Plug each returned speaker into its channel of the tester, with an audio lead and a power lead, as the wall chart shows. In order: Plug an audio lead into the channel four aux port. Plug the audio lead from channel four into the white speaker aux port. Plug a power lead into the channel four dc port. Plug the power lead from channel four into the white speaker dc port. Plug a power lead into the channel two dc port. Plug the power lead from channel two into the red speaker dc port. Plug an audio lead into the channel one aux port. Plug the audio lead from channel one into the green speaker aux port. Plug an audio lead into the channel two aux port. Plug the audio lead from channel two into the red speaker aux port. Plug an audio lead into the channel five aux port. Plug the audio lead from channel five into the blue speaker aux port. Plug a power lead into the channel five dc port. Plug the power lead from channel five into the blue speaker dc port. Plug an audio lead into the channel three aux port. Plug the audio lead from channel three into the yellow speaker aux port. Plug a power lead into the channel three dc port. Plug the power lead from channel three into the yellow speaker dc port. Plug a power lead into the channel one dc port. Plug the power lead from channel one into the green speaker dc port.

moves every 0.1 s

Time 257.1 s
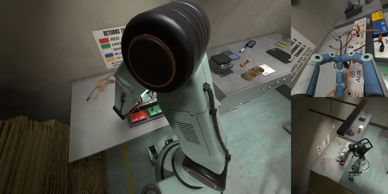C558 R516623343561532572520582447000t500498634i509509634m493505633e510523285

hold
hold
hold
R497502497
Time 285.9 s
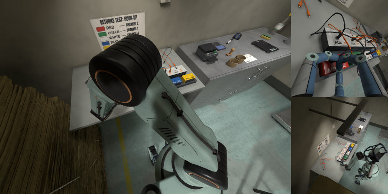C558 R470637350531547583595486473000t500489634i500502632m491504632e494534285

R500510499
hold
hold
R500506499t500519483i479486474m523487477
R500502499t500506492i495495489m510495490
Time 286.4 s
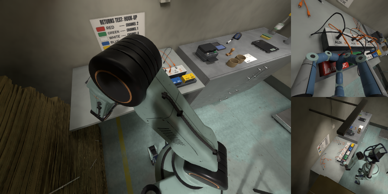C558 R470636350531547583595486473000t500489634i500502632m491504632e494534285

R500501499t500490499i516508499m492506499
Rt500483499i524512501m485509501
Rt500481501i527514502
Rt500489500i519510501
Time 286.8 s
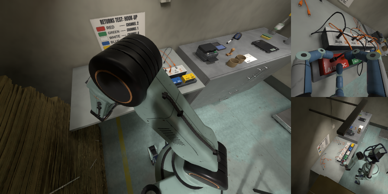C558 R471637350531547583595485473036t500472633i522513632m479512632e494534285

R500500501t500497500i507504501
Rt500501500i500500501m498501500
R500500501
R500500501
